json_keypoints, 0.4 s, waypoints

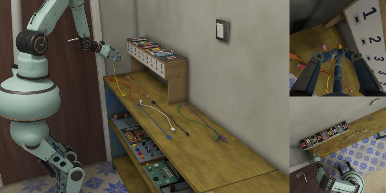R 514 246 901, 83 4 -56, 32 -85 41, 0, tips 0 -6 148, 5 4 147, -7 5 147. Base. Camera -193 -1725 1460, 38 85 -37, 90 -43 -5
{"arm": {"points": [414.5, 240.8, 968.1, 510.3, 254.7, 896.4, 516.8, 237.6, 904.6], "thumb": [0.0, -6.3, 147.6], "index": [5.5, 3.5, 147.0], "middle": [-6.6, 5.3, 147.2]}, "base": [0.0, 0.0, 0.000]}

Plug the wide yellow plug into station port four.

{"arm": {"points": [392.9, 252.3, 1133.3, 485.3, 253.8, 1056.1, 489.9, 235.9, 1063.8], "thumb": [0.0, 1.6, 143.7], "index": [-2.9, -1.7, 141.8], "middle": [1.6, -0.5, 142.5]}}
